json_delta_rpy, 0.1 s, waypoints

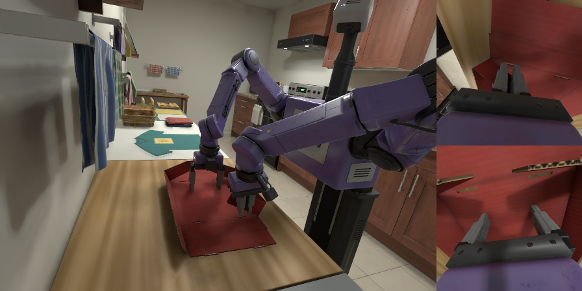R 466 -64 15, 0 0 -100, -100 1 0, 89. L 406 128 42, -16 -23 -96, 99 -4 -16, 13. Base. Camera 690 623 393, -33 -90 -30, -94 31 11

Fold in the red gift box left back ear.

{"right": {"position": {"x": -0.4, "y": 0.1, "z": -6.3}, "rotation": {"roll": 0.1, "pitch": -0.1, "yaw": 0.0}}, "left": {"position": {"x": -7.1, "y": 30.3, "z": -1.0}, "rotation": {"roll": 0.2, "pitch": 0.2, "yaw": 0.5}}}
